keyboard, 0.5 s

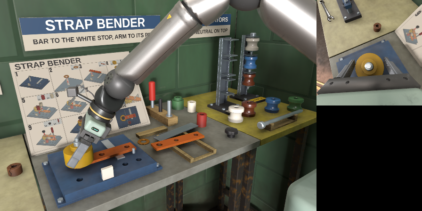R -230 338 597, -58 81 -13, -22 0 98, 87. Camera 404, -1 33 94, 100 2 0

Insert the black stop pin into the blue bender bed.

> d30 r70 w19 e2 j2
